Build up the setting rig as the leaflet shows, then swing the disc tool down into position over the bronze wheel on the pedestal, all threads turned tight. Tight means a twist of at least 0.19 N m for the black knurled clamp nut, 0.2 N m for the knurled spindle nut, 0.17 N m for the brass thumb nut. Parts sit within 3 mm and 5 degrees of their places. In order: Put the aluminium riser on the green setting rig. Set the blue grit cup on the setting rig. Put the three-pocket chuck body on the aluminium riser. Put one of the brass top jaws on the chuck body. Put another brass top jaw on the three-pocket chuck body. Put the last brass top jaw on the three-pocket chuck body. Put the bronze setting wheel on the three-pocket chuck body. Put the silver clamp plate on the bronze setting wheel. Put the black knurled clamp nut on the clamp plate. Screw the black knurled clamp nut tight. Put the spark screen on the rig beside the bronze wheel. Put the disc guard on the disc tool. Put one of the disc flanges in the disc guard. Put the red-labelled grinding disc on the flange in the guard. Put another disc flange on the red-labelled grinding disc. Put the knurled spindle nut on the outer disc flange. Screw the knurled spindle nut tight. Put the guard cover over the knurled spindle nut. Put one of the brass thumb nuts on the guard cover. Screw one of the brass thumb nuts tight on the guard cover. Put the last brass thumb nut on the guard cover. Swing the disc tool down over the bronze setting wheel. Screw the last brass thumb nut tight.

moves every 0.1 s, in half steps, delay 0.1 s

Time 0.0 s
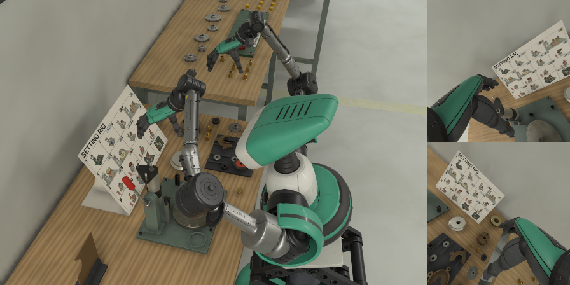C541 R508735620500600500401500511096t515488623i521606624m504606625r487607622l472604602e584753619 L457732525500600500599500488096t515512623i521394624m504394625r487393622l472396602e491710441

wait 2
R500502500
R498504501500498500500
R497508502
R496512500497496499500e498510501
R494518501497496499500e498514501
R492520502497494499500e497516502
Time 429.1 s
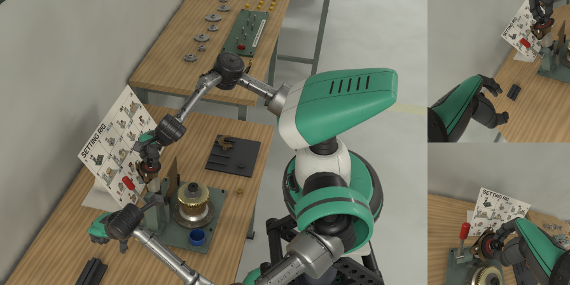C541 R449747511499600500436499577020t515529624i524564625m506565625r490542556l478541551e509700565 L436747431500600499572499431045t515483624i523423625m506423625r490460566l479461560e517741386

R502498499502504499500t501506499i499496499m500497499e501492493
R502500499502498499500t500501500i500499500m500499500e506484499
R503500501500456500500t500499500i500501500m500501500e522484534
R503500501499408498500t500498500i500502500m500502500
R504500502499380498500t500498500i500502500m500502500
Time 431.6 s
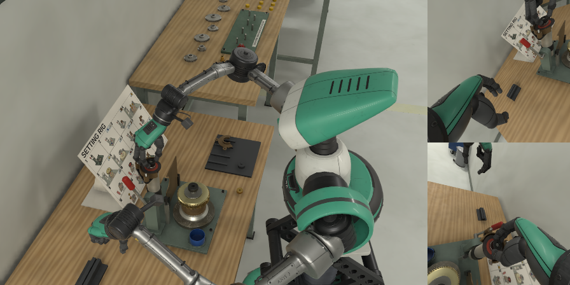C541 R450748511500600500413500451020t513530624i524564626m506566626r490540560l479540554e522711590 L436747431500600499572499431045t515483624i523423625m506423625r490460566l479461560e517741386

R500500500503624501500m499492497l500501498e464454440
R499500503503626501500
R499498503503628501500t504509498m499490497r500501498l500501498
R500498504502626499500e452474399
R503498501502592499500
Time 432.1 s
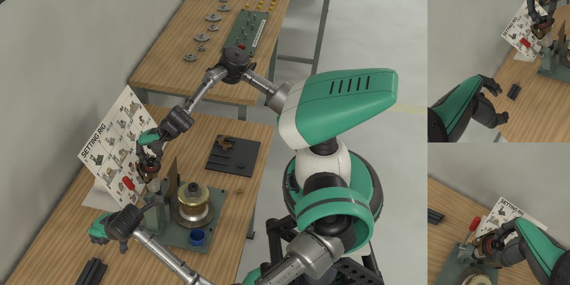C541 R449747511500600500422500562019t513529624i524564625m506565625r490542556l478541551e511700570 L435747431500600499572499431045t515483624i523423625m506423625r490460566l479461560e517741386

R502498499503544501500t505511497m500495498r499502499
hold
R503498501500502500500
hold
hold
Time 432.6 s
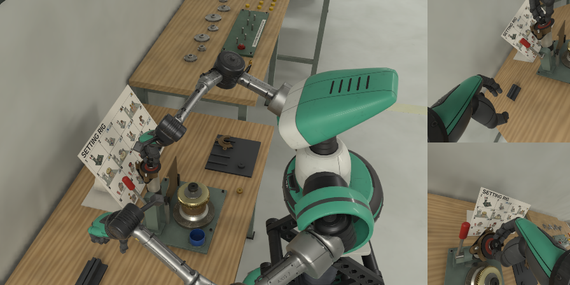C541 R450747511499600501436499577019t514530624i524565625m506564625r490543556l478542551e509699565 L436747431500600499572499431045t515483624i523423625m506423625r490460566l479461560e517741386

Rt504507499i499495499m500497499
Rt501502500i500499500m500499500
Rt500499500i500501500m500501500
Rt500499500i500501500m500502500
Rt500498500i500502500m500502500
Rt500497500i500502500m500502500
Rt500497500i500504500m500503500
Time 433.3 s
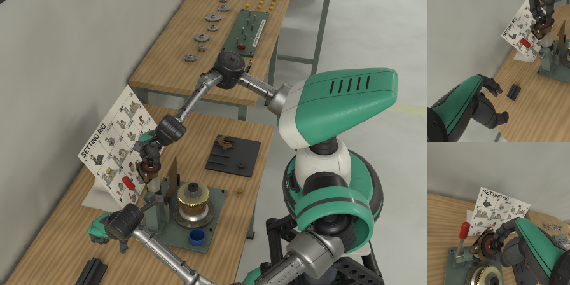C541 R450747511499600501436499577024t513528624i525567626m506567626r490543556l478542551e509699565 L436747431500600499572499431045t515483624i523423625m506423625r490460566l479461560e517741385

Rr500499501l500500501
Rt501498500i499502500m500502500r500498504l500499504
Rl500499503
R500500500500488500500t502499500r500499506l501498505
R500500500500456500500l501500503
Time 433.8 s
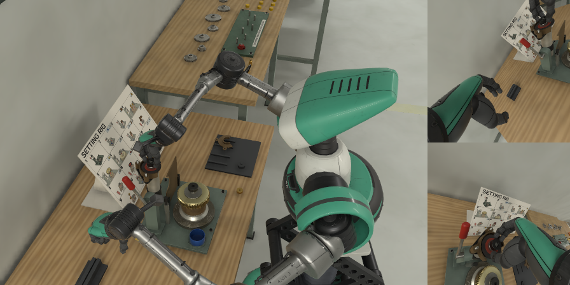C541 R450747511500600501435499576030t514524624i524570626m506569626r490541559l478541554e509699565 L436747431500600499572499431045t515483624i523423625m506423625r490460566l479461560e517741385

R503500501500424500500r500500504l500500503
R502500503500408500500l500500502e538510575
R502500503500406500500r500500502
R501498502500406500500i500499500m501500500r500500502l501500501
R500498500498416501500l501500501
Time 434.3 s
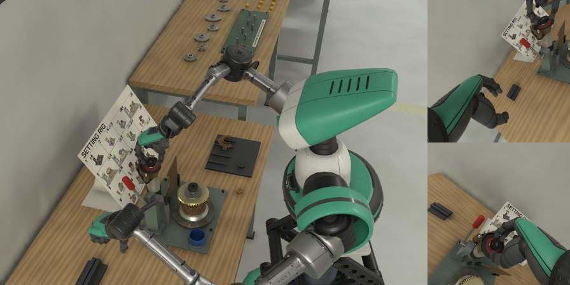C541 R450748511500600501401500511031t515524624i524570626m506570626r490541565l478540558e517704582 L436747431500600499572499431045t515483624i523423625m506423625r490460566l479461560e517741386

R500498500498448501500r500499501
Rt500503501i500495500m500495500l500499501
Rt500509501i500493500m500494500
Rt500510500i500493500m500494500
Rt500506499i500498499m500499499
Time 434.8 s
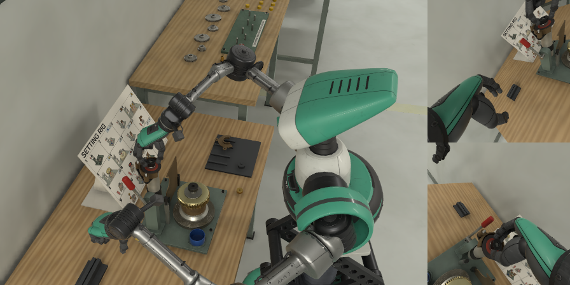C541 R450748511500600501401500488021t515529625i524565626m507566626r490540566l478539559e520706586 L435747431500600499572499431045t515483624i523423625m506423625r490460566l479461560e517741386

Rt501511497i499493498m499494498
Rt502524491i498487495m499487494r500500497l501501498
Rt504535484i497480493m499481491
Rt504537482i497479492m499480491r500500497l501501497
Rr500500497
Rl500500498
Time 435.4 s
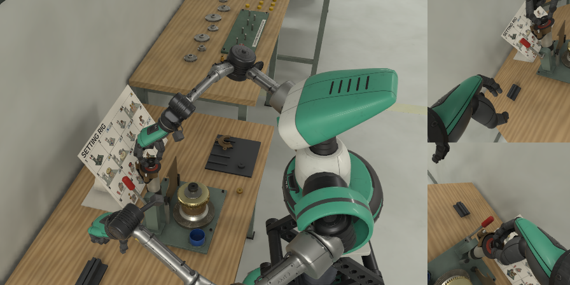C541 R450748511500600501401500488017t515532624i526563625m505565625r490540563l479540557e520706586 L436747431500600499572499431045t515483624i523423625m506423625r490460566l479461560e517741386

R500498500500506500500t505535483r500500497l500500498
R500498500500522500500t505534484i495482493m501481492l500500498
R500498500500536500500t505532485i495483494m501482492r500501497l500501498e488484479
R500498500500544500500t505531486i495484494m500482492r500501497l500501498
R501498502500548500500t506530487m499482492l500501498
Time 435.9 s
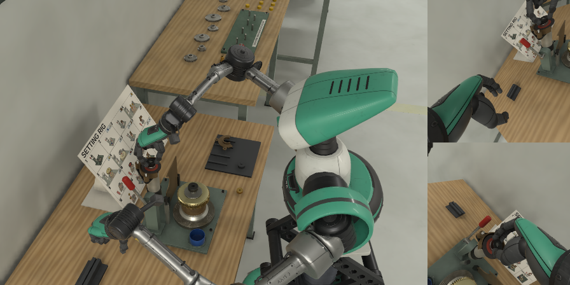C541 R450748511500600500400500505017t512532624i526562625m507566626r490540559l478541554e518705584 L436747431500600499572499431045t515483624i523423625m506423625r490460566l479461560e517741385

R501500502500548500500t508530488i496486495m499483493r500501498l500501498
R502500503500542500500t510529488
R502498503502526499500t512529488i496487495r500501499
Rt512528488r500502499
Rm498482492
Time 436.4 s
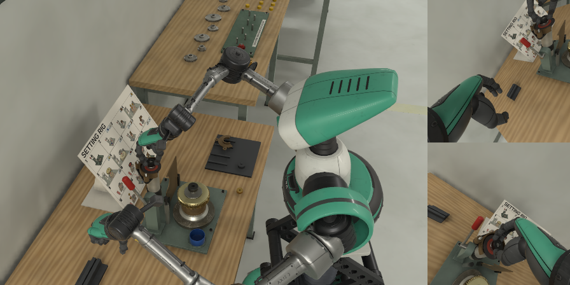C541 R450748510499600501406499535017t510532624i525561625m508567626r490542556l478542551e514702577 L435747431500600499572499431045t515483624i523423625m506423625r490460566l479461560e517741385

Rt513528488
R501500506500502500500t513530488i497486495m498481492
R501500506500512500500e501488493
R503500505500526500500t511531487
R503500505500536500500
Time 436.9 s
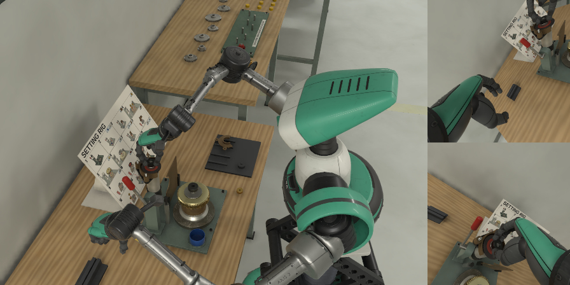C541 R449748510499600501408499540017t513532624i525561625m507567626r490543556l478542551e514701576 L436747431500600499572499431045t515483624i523423625m506423625r490460566l479461560e517741385

R503500505499538498500
R503500505501528497500t512530487
R503500505502516499500
R504500507
Rt501525489i496488495m499480491
